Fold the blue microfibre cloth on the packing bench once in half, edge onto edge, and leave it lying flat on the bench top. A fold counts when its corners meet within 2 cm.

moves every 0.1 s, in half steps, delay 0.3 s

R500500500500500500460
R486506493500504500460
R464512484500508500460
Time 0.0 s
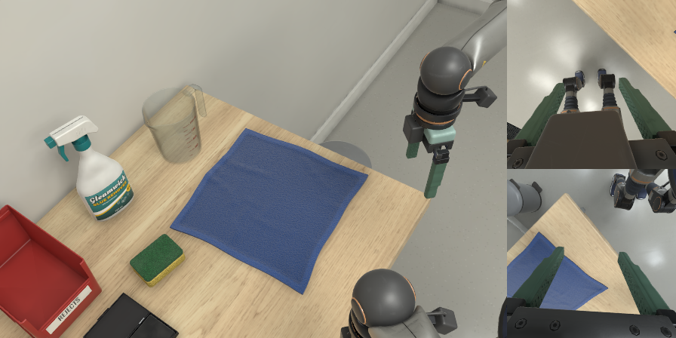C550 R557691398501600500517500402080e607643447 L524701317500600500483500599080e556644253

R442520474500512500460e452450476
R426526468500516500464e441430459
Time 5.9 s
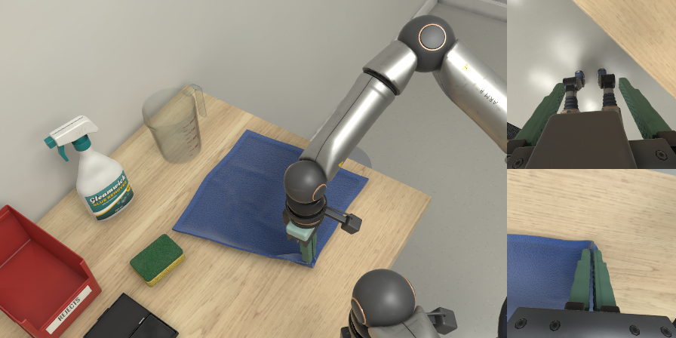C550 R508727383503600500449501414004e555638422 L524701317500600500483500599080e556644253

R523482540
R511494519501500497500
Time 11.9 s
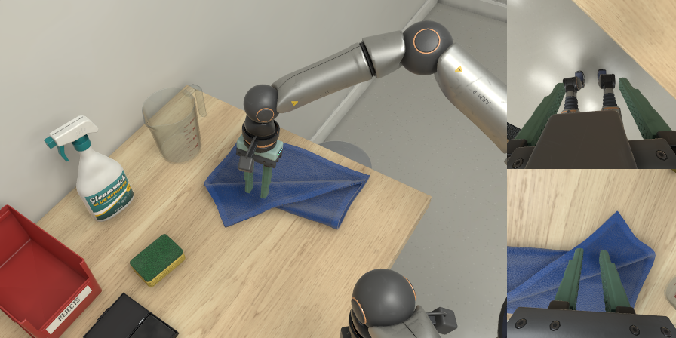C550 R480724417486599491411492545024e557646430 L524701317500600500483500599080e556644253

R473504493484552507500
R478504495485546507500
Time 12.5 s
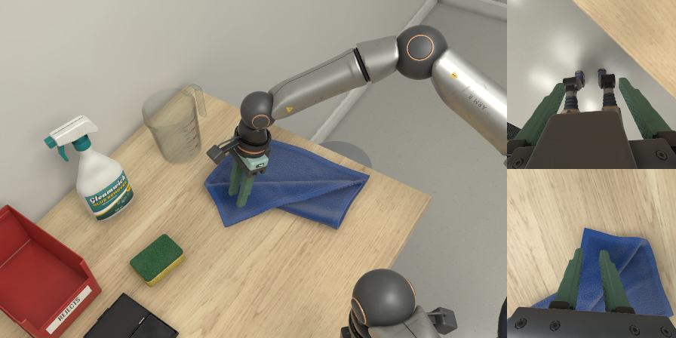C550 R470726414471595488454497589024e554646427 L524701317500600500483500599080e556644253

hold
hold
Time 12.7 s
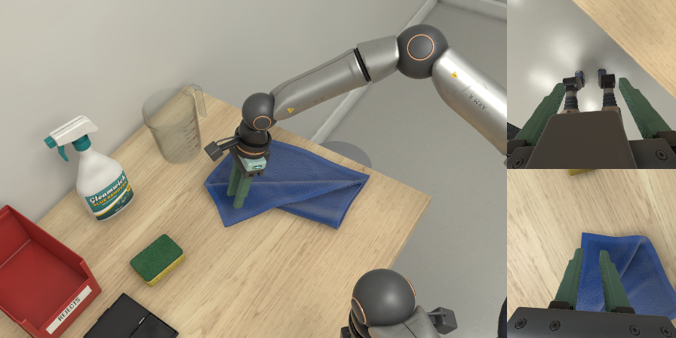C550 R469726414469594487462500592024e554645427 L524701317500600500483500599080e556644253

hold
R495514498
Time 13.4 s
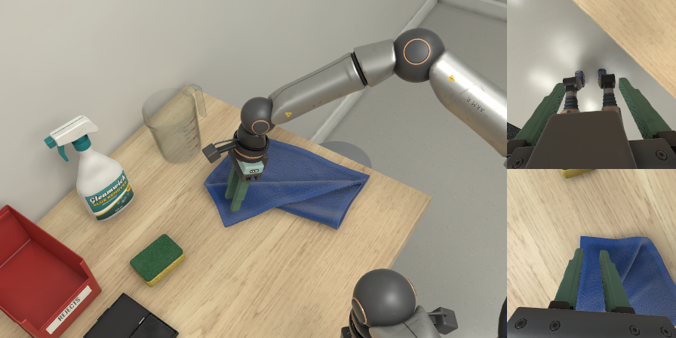C550 R466731414469594487463500593024e550649424 L524701317500600500483500599080e556644253

R496522500
R497516499
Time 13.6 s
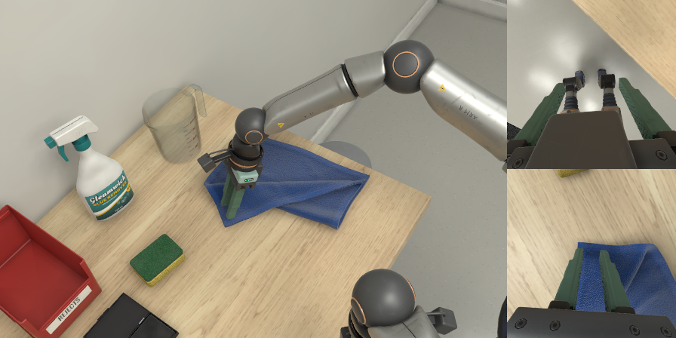C550 R464736413469594487463500593024e548652423 L524701317500600500483500599080e556644253

R500514500
R502512499
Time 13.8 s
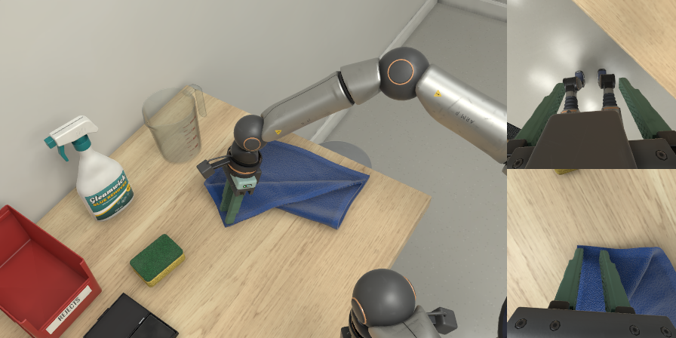C550 R463739413468594487463500593024e547654422 L524701317500600500483500599080e556644253

R503510501
hold
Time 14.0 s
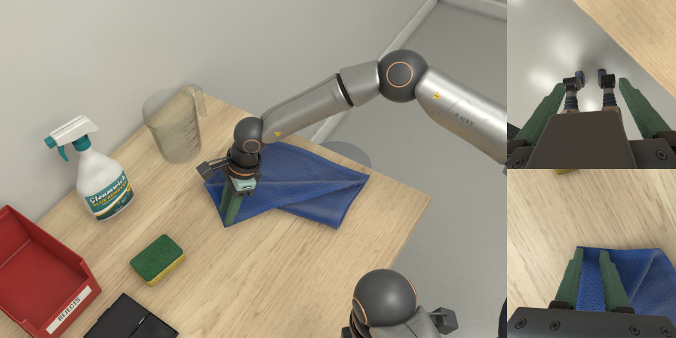C550 R463739413468594487463500593024e547654422 L524701317500600500483500599080e556644253

hold
R503510501499500498497
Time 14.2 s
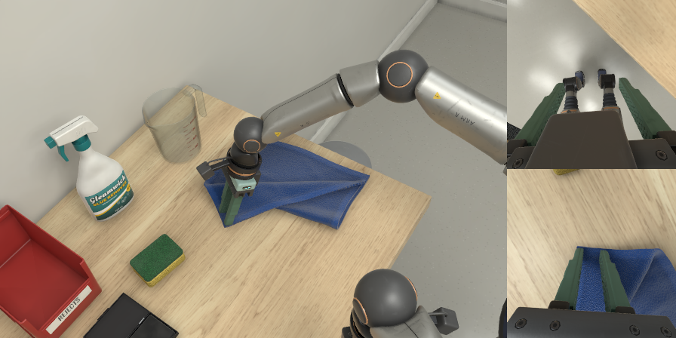C550 R463739413468594487463500593024e547654422 L524701317500600500483500599080e556644253

hold
hold
R503510501502500499497
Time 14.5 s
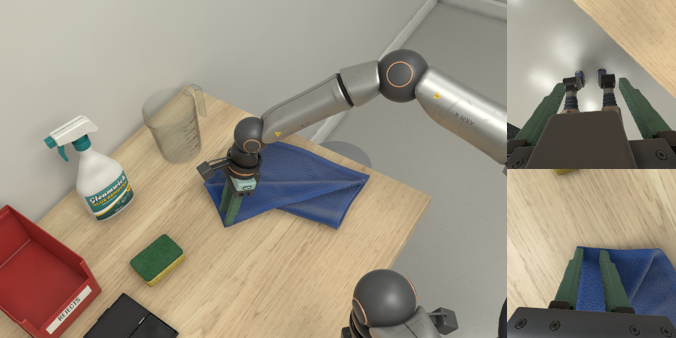C550 R463739413468594487463500593024e547654422 L524701317500600500483500599080e556644253

hold
R503510501501500497497
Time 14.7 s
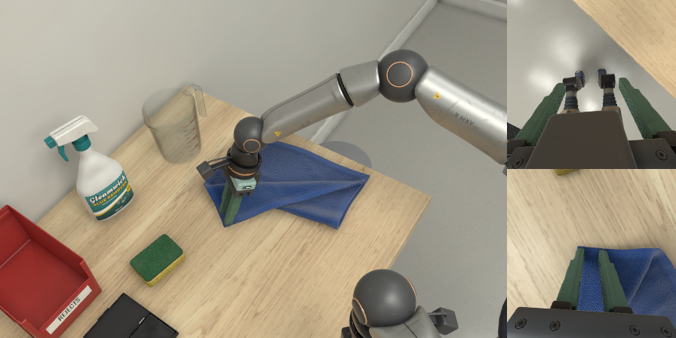C550 R463739413468594487463500593021e547654422 L524701317500600500483500599080e556644253

hold
R503510501499500498497
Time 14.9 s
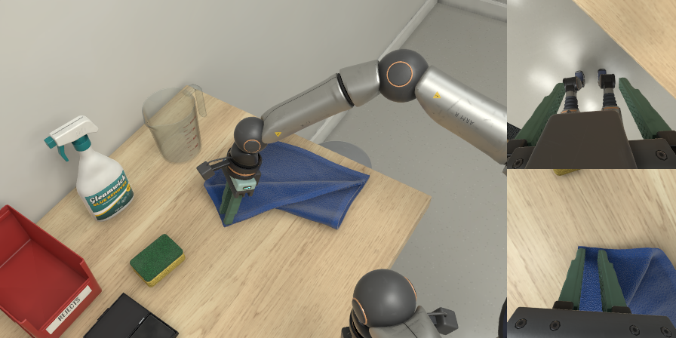C550 R463739412467594487463500593018e547654422 L524701317500600500483500599080e556644253

hold
R503510503500500500497
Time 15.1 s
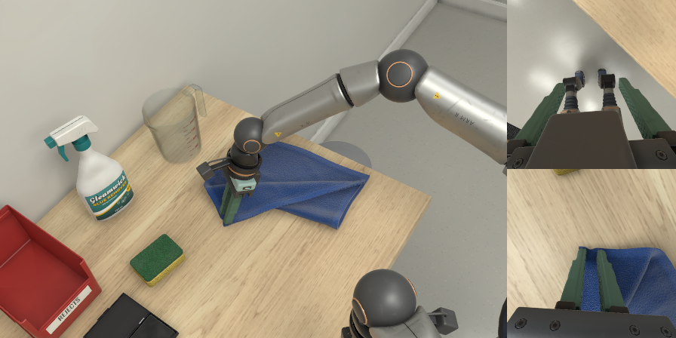C550 R463739412468594487463500593016e547654422 L524701317500600500483500599080e556644253

hold
R502510504501500497497
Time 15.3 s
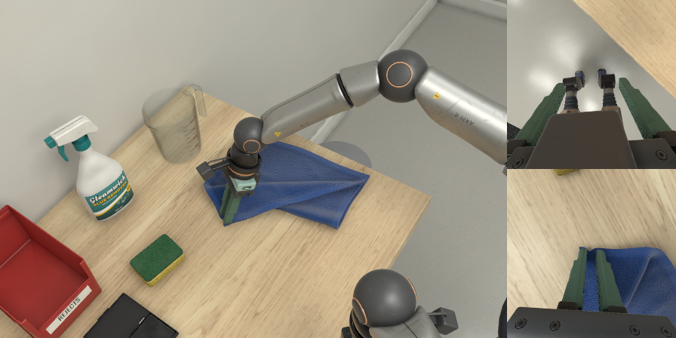C550 R463739412468594487463500593013e547654422 L524701317500600500483500599080e556644253

hold
R503510501501500497497
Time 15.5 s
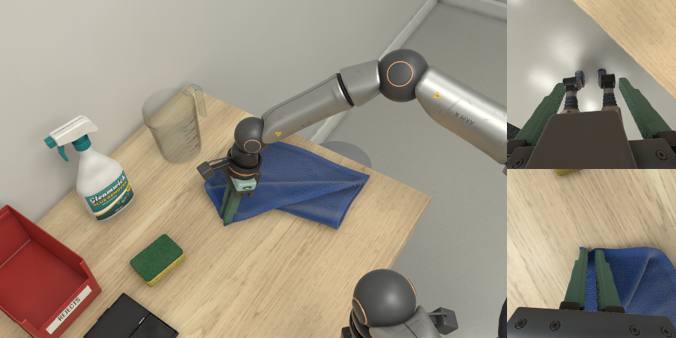C550 R463739412467594487463500593010e547654423 L524701317500600500483500599080e556644253

hold
hold
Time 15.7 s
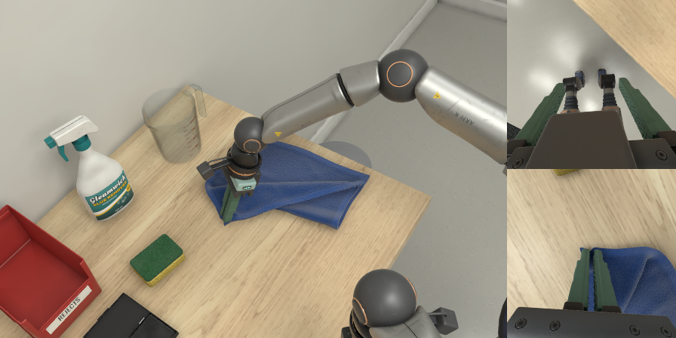C550 R463739413468594487463500593005e547654422 L524701317500600500483500599080e556644253

R502506505
R504496509
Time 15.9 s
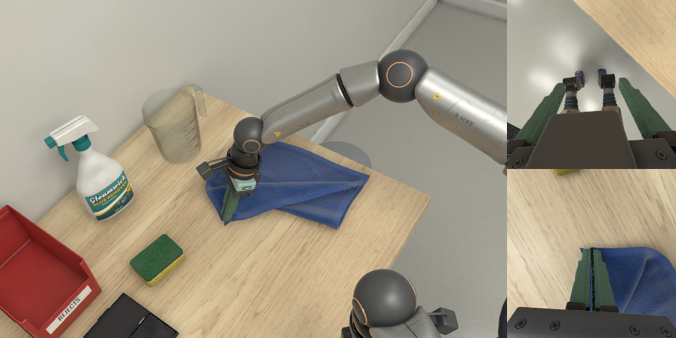C550 R463739412468594487463500593002e547654422 L524701317500600500483500599080e556644253

R504478518502506499508
R505458524503510501500
R505442535503516501500
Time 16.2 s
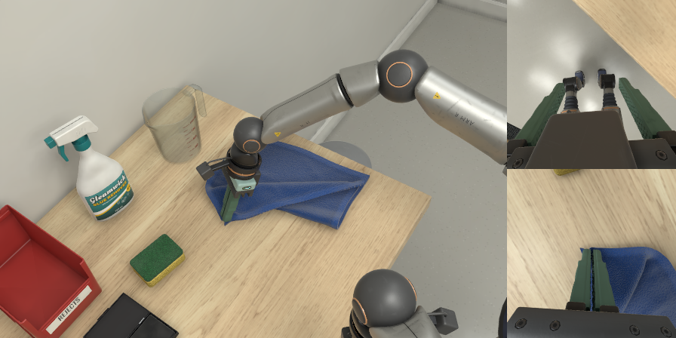C550 R463739413468594487463500593002e547653422 L524701317500600500483500599080e556644253

R505436550503522501500
R508438560502526504500
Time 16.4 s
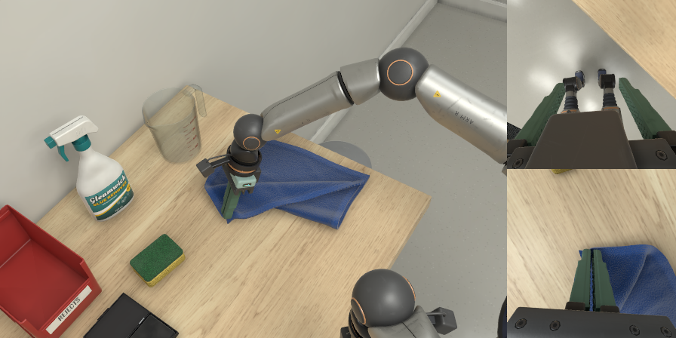C550 R463737414468594488465500594003e548652423 L524701318500600500483500599080e556644253

R508444567502528505500
R509456564504528505500
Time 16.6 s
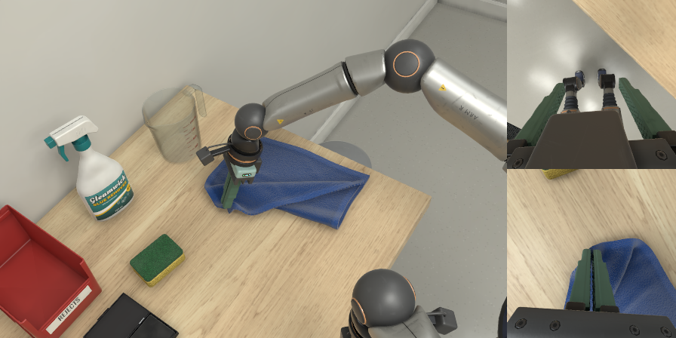C550 R464729419467594492472498596003e551647424 L524701317500600500483500599080e556644253

R507470554504524505500
R504484538502518504500
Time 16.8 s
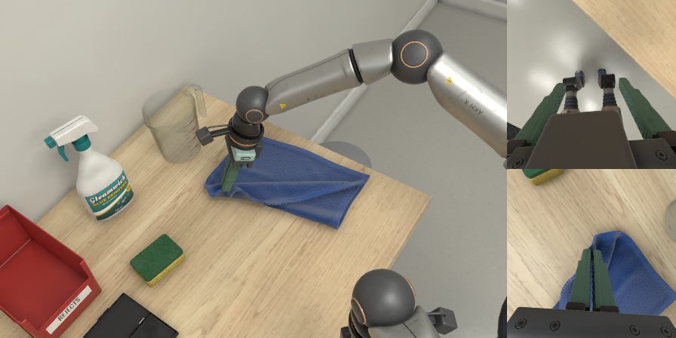C550 R465722426464593496482498598003e555644426 L524701317500600500483500599080e556644253

R501494517501508502500
hold
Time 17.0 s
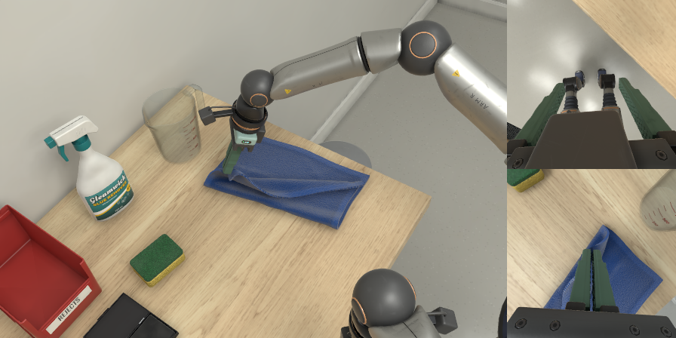C550 R466719431463593500490496599003e556643427 L524701317500600500483500599080e556644253

hold
hold
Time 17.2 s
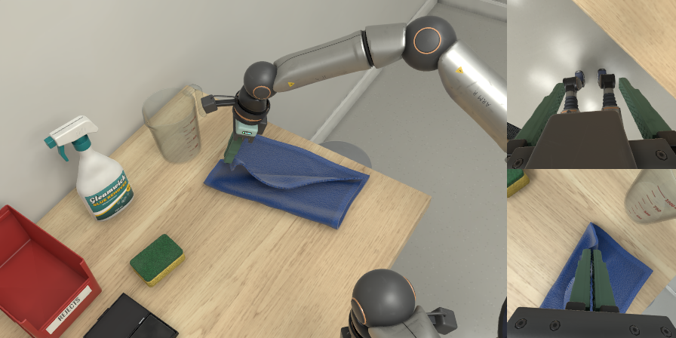C550 R466717436462592503497496600003e557642428 L524701317500600500483500599080e556644253

hold
hold
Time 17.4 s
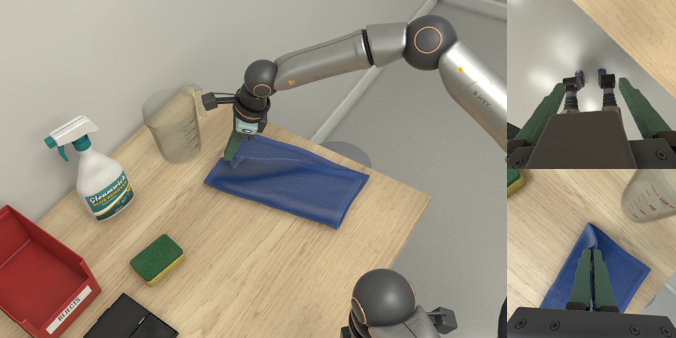C550 R466717436462592503498495600003e557642428 L524701317500600500483500599080e556644253

R500500500
hold
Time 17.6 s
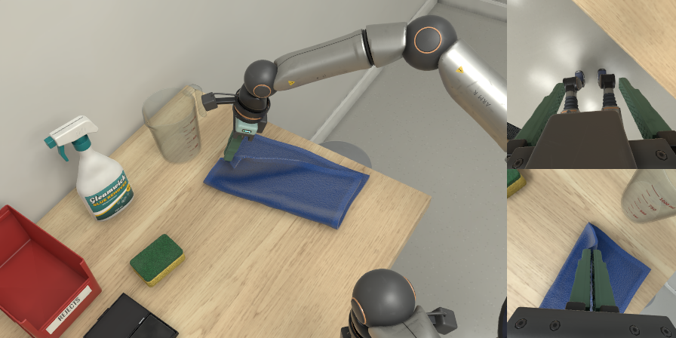C550 R466717436462592504498495600003e557642428 L524701317500600500483500599080e556644253

hold
hold
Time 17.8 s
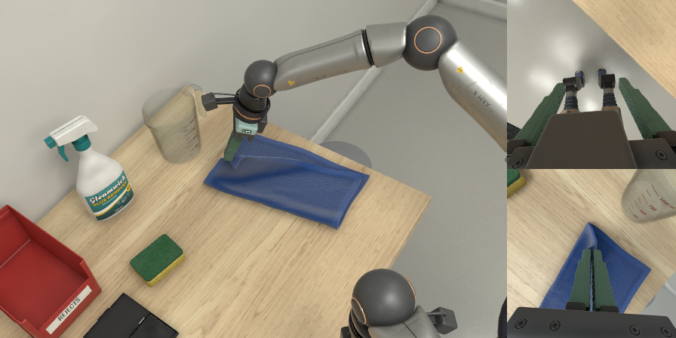C550 R466717436462592503498495600003e557642428 L524701317500600500483500599080e556644253

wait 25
R506494522501504502500
R509486544502510504500
R509486553501520506500
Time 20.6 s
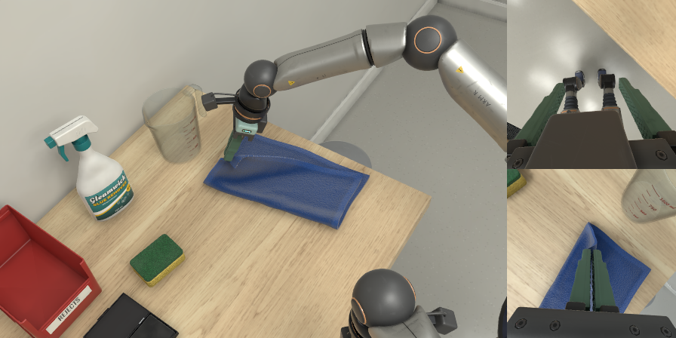C550 R466717436462592503497495600003e557642428 L524701317500600500483500599080e556644253

R506490552502528508500
R507498554503532512500
